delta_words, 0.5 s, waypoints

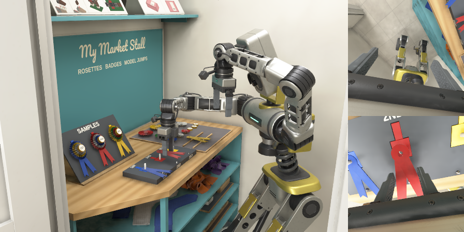R -27 600 1529, 0 100 0, 47 0 88, 46. L 177 342 1289, 0 100 0, -24 0 97, 110. Base. Camera 1533, 0 27 96, 100 0 0

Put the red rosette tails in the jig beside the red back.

R down 12 tipaway 0 close 1 L right 0 B499500500
